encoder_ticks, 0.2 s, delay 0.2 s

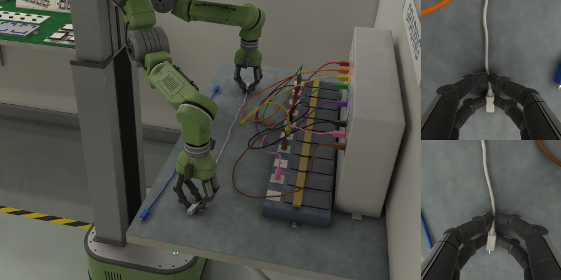R joints 50 -18 46 62 35 -109 -5, 315 -479 16, 0 -1 -100, 98 -17 0, 0, tips 19 -3 148, 18 14 148, -18 14 147, -18 -13 147. L joints -9 -38 41 88 36 -111 45, 328 157 16, 0 0 -100, -100 1 0, 0, tips 18 3 147, 18 -10 148, -18 -12 146, -18 11 146. Torso joints 829. Base. Camera 553 -1385 816, -19 81 -55, 97 23 2
2618,1844,2574,2751,2444,808,1991,0,19,-3,148,18,14,148,-18,14,147,-18,-13,147,1943,1619,2515,3050,2457,785,2555,0,18,3,147,18,-10,148,-18,-12,146,-18,11,146,829,0,0,2048

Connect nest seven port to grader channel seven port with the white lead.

2617,1844,2571,2749,2439,809,1990,0,19,0,146,18,3,146,-18,14,146,-18,-12,147,1940,1620,2513,3047,2456,783,2558,0,19,-38,112,18,44,97,-18,39,101,-18,-40,100,829,0,0,2048
